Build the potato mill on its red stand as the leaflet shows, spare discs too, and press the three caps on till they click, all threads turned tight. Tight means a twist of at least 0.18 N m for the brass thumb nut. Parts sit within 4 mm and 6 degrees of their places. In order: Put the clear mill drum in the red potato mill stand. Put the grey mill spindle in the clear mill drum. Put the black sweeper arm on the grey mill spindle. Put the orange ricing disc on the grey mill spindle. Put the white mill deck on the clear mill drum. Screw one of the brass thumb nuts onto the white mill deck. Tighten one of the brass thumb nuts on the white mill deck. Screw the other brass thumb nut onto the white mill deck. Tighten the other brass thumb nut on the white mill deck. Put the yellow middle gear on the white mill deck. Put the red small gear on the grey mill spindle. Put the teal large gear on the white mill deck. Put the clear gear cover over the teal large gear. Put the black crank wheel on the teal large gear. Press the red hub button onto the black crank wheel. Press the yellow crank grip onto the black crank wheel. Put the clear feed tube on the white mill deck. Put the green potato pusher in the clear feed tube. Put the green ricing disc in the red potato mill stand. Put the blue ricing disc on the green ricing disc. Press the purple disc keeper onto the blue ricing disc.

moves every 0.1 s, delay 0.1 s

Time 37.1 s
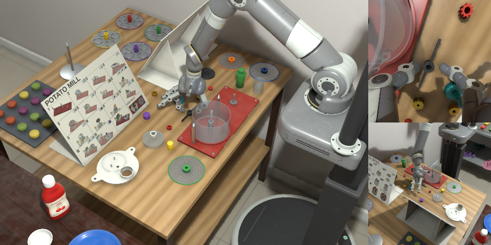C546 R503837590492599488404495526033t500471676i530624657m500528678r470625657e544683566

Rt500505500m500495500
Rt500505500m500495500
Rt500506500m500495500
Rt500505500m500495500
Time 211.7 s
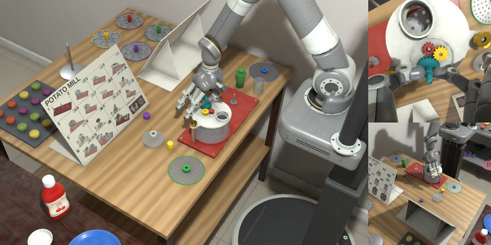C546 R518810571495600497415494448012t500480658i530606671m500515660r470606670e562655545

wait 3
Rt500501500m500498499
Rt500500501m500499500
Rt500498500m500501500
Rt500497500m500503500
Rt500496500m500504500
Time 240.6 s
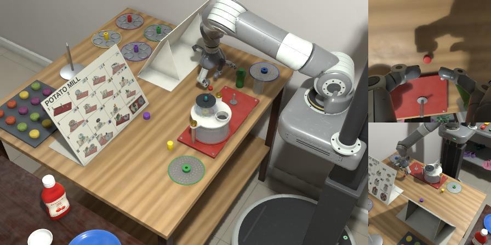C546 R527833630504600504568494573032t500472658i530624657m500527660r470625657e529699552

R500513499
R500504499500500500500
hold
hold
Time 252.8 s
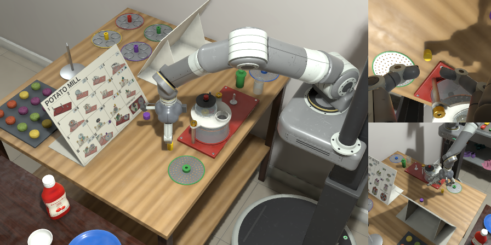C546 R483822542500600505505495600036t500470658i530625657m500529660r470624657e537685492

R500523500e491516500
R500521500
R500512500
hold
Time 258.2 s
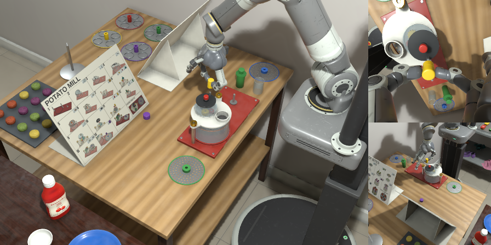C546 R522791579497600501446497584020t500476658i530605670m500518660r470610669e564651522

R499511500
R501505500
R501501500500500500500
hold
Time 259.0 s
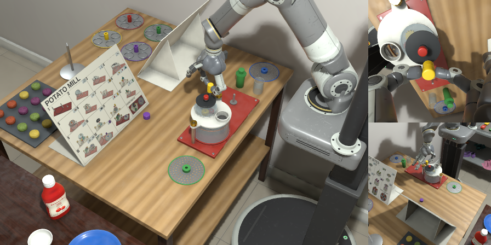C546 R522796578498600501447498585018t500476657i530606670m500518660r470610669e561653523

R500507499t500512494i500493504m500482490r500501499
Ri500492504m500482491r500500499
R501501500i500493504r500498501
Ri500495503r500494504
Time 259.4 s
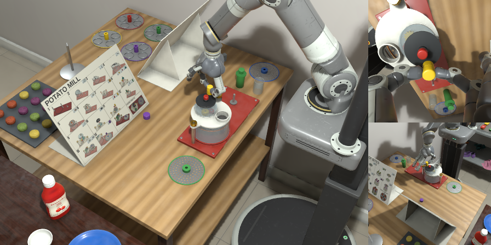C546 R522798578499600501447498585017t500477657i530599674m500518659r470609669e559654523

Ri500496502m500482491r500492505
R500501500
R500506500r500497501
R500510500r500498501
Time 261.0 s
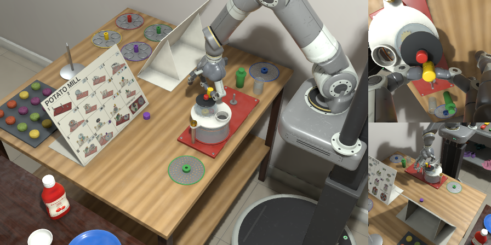C546 R522802579496600503447496585017t500477655i530595676m500518658r470595676e557656525

hold
R500504499
R499500499
R500496499
R500494499
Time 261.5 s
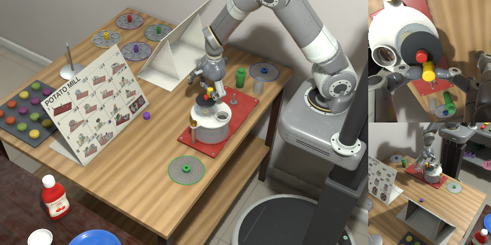C546 R522802578497600503447496585017t500477656i530595676m500517659r470595676e558655525

R500495500
Rm500481490r500500501
hold
hold
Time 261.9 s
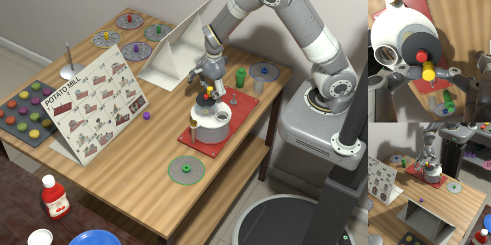C546 R522800578497600503447496585017t500477657i530595676m500517659r470595676e559655524

R501501500
R501503499
R501503500
hold
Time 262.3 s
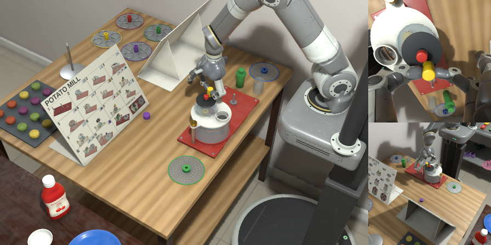C546 R522801578497600503447496585017t500477657i530595676m500517659r470595677e558655524

hold
hold
Rt500506498m500490496
Rt500499500m500499500
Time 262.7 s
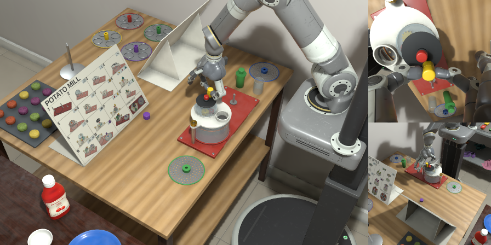C546 R522801578497600503447496585017t500477657i530595676m500517659r470595677e558655524

Rt500499500m500501500
Rt500497499m500502499
Rt500497499m500503499
Rt500492500i500509496m500509500r500509496
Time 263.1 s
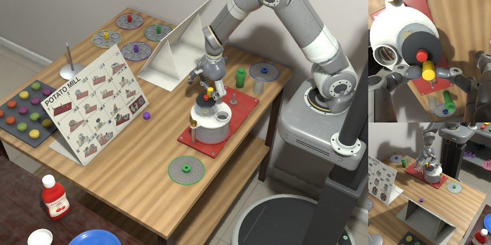C546 R522801578497600503447496585023t500474657i530595676m500520659r470595677e558655524

Ri500517491r500517491
Rt500497501i500522486r500521487
Ri500519487r500516489
Ri500513490r500512490
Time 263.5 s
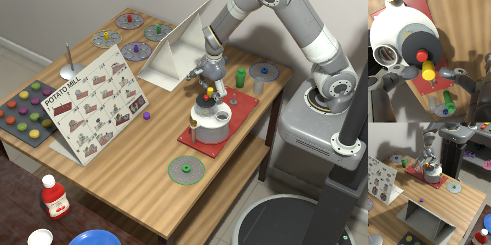C546 R522801578497600503447496585036t500469657i530617664m500528660r470615665e558655524

R500496500i500507494r500508493
R500489500i500503497
R500485500i500505496r500503497
R500485499r500503497
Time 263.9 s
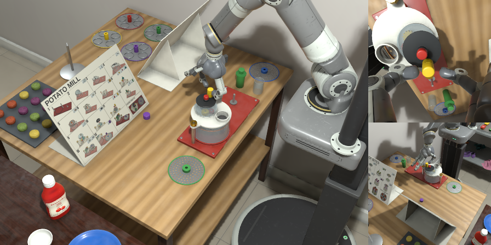C546 R522797578496600503447495585036t500469658i530621660m500528660r470619662e561653523

R500489500i500503497
R500495500r500503497
hold
hold
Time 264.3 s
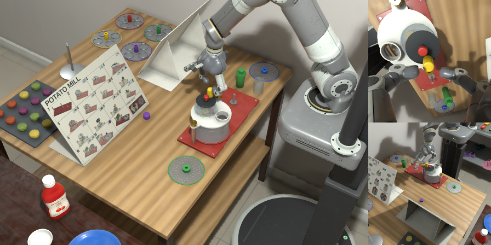C546 R522794578497600503447496585036t500469658i530624657m500528660r470616665e563652522

R509501507500504500500t500496500m500504500r500506495e499500499
R519502516500508500500t500491505m500511507
R528509524500513500500t500490507
R534515530500517500500t500493506m500507506r500505496
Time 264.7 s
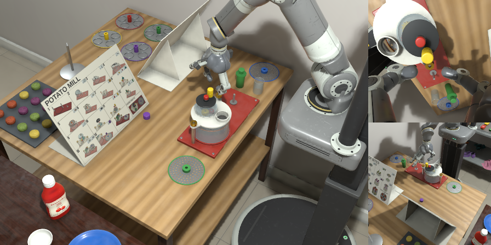C546 R530796584497600504457495590051t500463661i530624657m500537666r470618663e562652525

R536518531500518499500r500505496
R536518531500517500500r500505496
R537519531500517500500r500504496
R538519531501518500500
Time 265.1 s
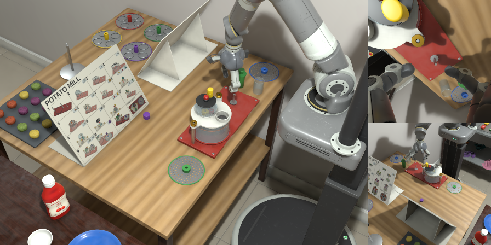C546 R546804598499600503484496599057t500459666i530624657m500540668r470623659e558656538

R537518531501518500500t500499500
R536518531500517499500e491516532
R536518532500518500500e492518534
R537518532500518500500
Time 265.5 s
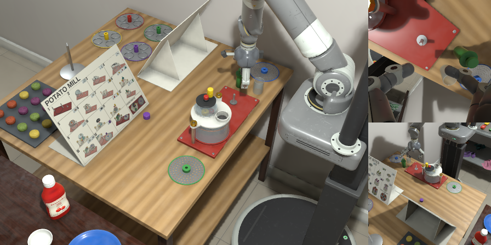C546 R563813612500600503512497599058t500458666i530624657m500540668r470624657e555663553

R537517531500517500500
R535517529501516500500
R526517522501513500500
R517515514501508500500
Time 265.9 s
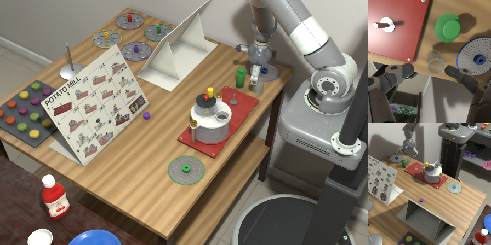C546 R578821624501600503535497593058t500458666i530624657m500540668r470625657e556671568

R508509507501504500500
hold
hold
hold
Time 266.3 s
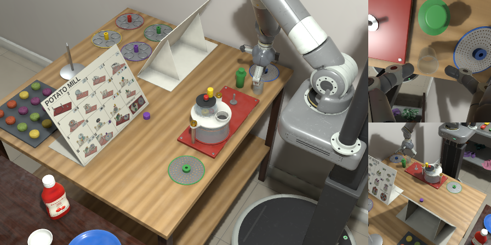C546 R580823626501600504539496592058t500458666i530624657m500540668r470625657e556673571

R500510501
R499520501
R499522500
R500518500
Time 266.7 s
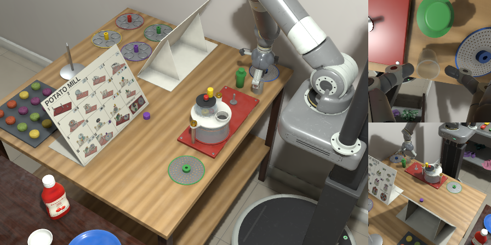C546 R580830626501600503539496592058t500458666i530624657m500540668r470625657e556678576

R500510499500500500500
hold
R500500500
hold
Rt500502497m500496494
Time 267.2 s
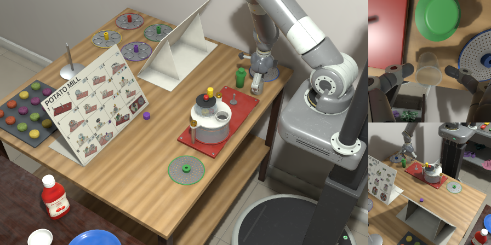C546 R580833626501600503539496592058t500458666i530624657m500540668r470625657e556679577

Rt500505492m500495492
Rm500495494
Rt500503495m500496497
Rm500496499
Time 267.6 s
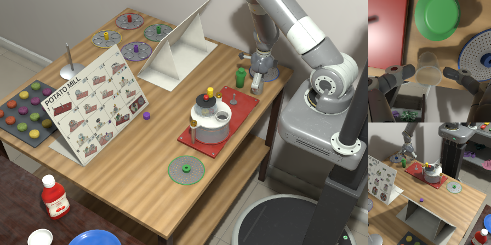C546 R580833626501600503539496592048t500463659i530624657m500534660r470625657e556679577

Rt500501500m500495500
Rt500502501m500495500
Rt500503501m500499500
Rt500501502i500499501m500498499r500499501
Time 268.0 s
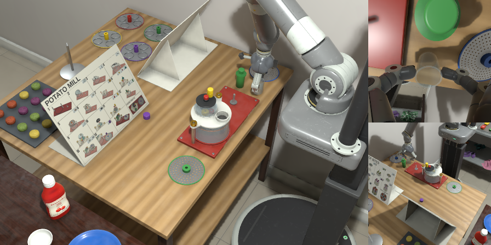C546 R580833626501600503539496592042t500464658i530624657m500530660r470625657e556679577

Rt500503500i500493506m500494497r500494505
Rt500505499m500490496r500493506
Ri500492506r500492506
R500499500t500506497i500492506r500492506
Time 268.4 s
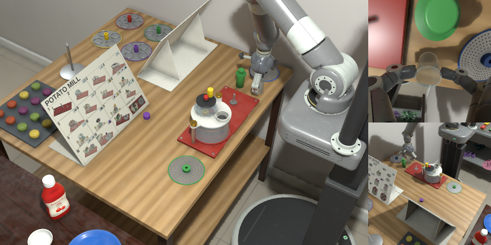C546 R580833626501600503539496592041t500464659i530618663m500528659r470618662e556679577

R500495500i500492506r500492506
R500490500i500492505r500492505
R500489500i500492505r500492505
R500490500i500492505r500492505
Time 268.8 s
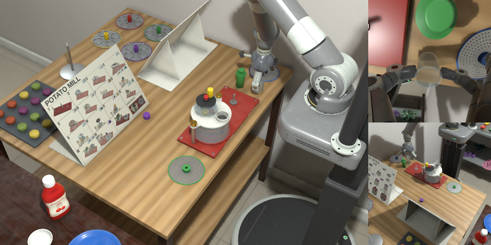C546 R580829626501600504539496592040t500465658i530608670m500529659r470608669e556677575

R500494500i500492505r500492505
Ri500492504r500492504
Rm500492498r500492504
hold
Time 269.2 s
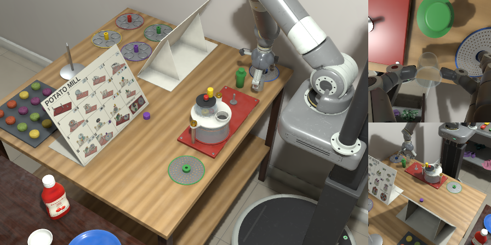C546 R580828626501600503539496592040t500465658i530598675m500529659r470599674e556676574

R499498498i500496501r500496502
R494491490
R487483481
R480479470
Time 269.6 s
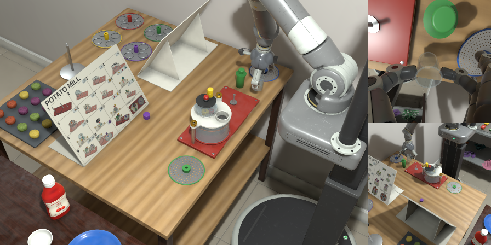C546 R577824622501600504539496592040t500465657i530594676m500529660r470595676e555672569

R475479461e492481455
R473480458
R473480457
R473480458
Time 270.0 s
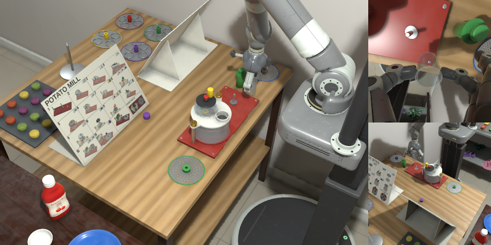C546 R565814604501600504539496592040t500465657i530594676m500529660r470595676e554663548

R473480459
R473480458
R473480458e518482460
R473480458498500500500e527480471
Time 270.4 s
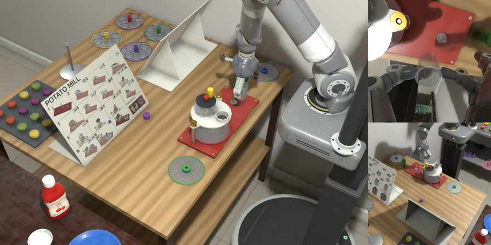C546 R553805585501600504539496592040t500465657i530594676m500529660r470595676e559655527

R473480459e530480477
R473480459e531482481
R473480459e529484485
R474482461e522490484
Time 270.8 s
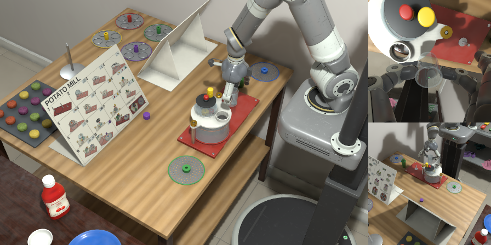C546 R540796567501600503539497592040t500465657i530594676m500529660r470595676e572647517

R477488464
R486502478
R494515492
R498517500
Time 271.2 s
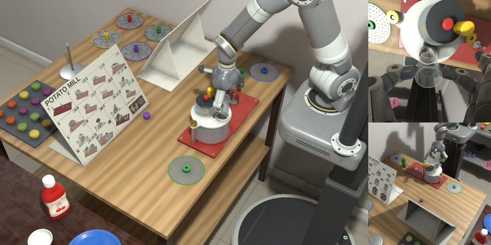C546 R533796557502600503539497592040t500465657i530594676m500529660r470595676e572647512

R500511501
R501505500
hold
hold
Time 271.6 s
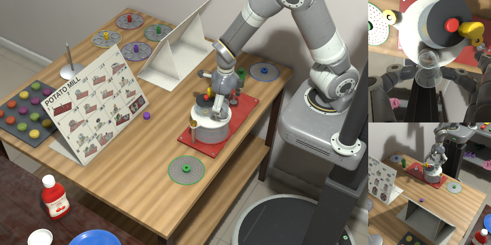C546 R533800557501600502539497592040t500465657i530594676m500529660r470595676e569649513

hold
R499499501500500496500
R498499502499500492500
R497501502498500491500
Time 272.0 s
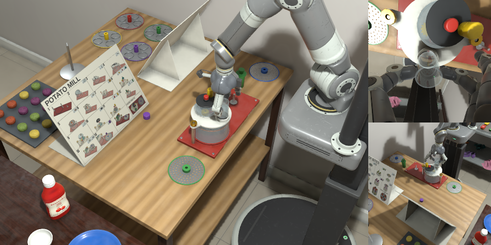C546 R533799557507600502539496592040t500465657i530594676m500529660r470595676e566651511

R498502501498500493500
R500503501498500496500
R500504500
R499503500
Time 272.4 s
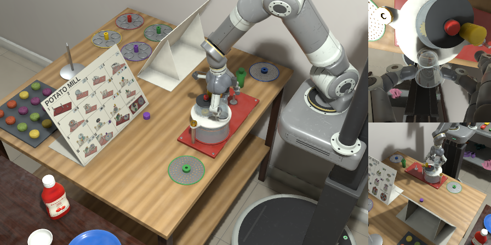C546 R533801557514599499538495592040t500465657i530594676m500529660r470595676e561654511

R498500501
R498499501
R498500501
R501501500502500504500
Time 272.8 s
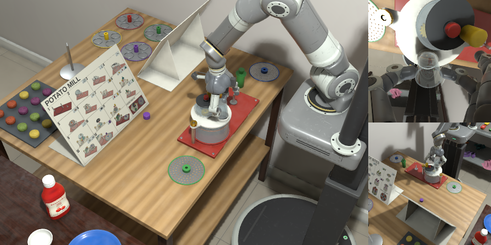C546 R532801558514599499538496592040t500465657i530594676m500529660r470595676e560654511

R503501499504500508500
R505501498504499509500
R505502498503499507500
R503503499501500504500
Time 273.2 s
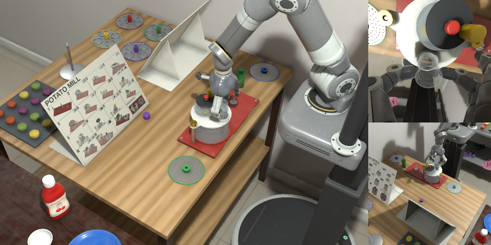C546 R533802557503600504538495592040t500465657i530594676m500529660r470595676e566650512

R501503500
R501502500
hold
R500500500
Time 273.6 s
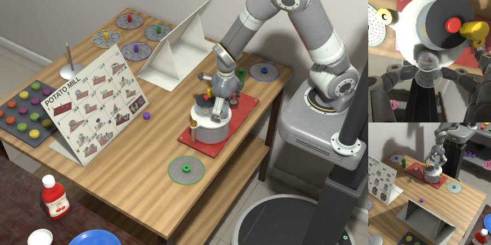C546 R534803557501600504538495592040t500465657i530594676m500529660r470595676e566650513

hold
hold
R500503500
R500507500
R500505500
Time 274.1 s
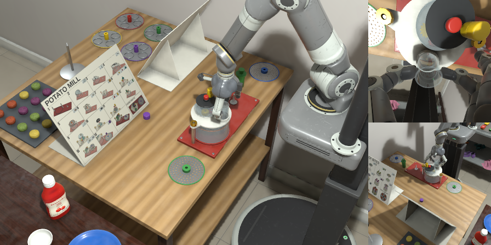C546 R534804557501600504539495592040t500465657i530594676m500529660r470595676e565651513

hold
hold
hold
hold
Rt500504498m500494498
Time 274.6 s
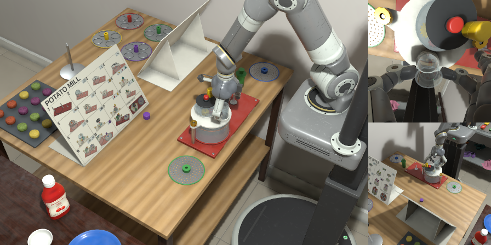C546 R534805557501600504538495592040t500465657i530594676m500529660r470595676e565651513

Rt500501500m500498500
Rt500499500m500501500
Rt500498500m500502500
Rt500497501m500503500
Rt500496503m500504500
Rt500492510i500513493m500509508r500514492
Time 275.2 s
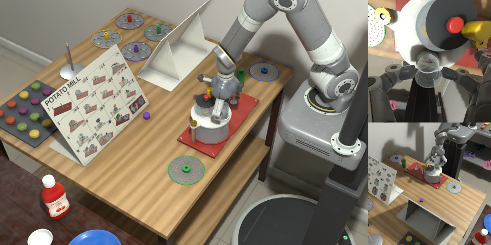C546 R534805557501600504538495592046t500463658i530594676m500532660r470595676e565651513

Rt500497506i500517491m500507508r500517491
Ri500522488m500504505r500517490
Ri500514491r500515490
Ri500512491r500513490
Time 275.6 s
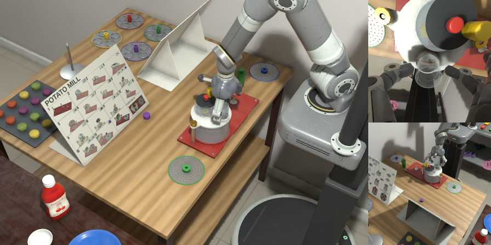C546 R534805557501600504538495592058t500459665i530615665m500540667r470612667e565651513

Rr500510492
R500499500i500504497
R500492500t500499500i500505496
R500484500i500505496
